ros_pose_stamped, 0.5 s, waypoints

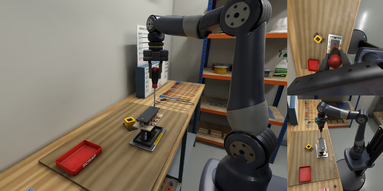R 441 -187 319, 0 1 -100, -92 -38 -1, 33. Base. Camera 194 477 489, 39 -85 -36, -91 -42 -1
pose: {position: {x: 0.4413, y: -0.1869, z: 0.3190}, orientation: {x: -0.831, y: 0.556, z: 0.001, w: 0.006}}
gripper: {position: 0.0328}
base: {forward: 0.0000, left: 0.0000, turn_left: 0.000}

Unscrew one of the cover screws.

pose: {position: {x: 0.4407, y: -0.1876, z: 0.3268}, orientation: {x: -0.694, y: 0.720, z: -0.001, w: 0.000}}
gripper: {position: 0.0000}
base: {forward: 0.0001, left: 0.0000, turn_left: 0.000}
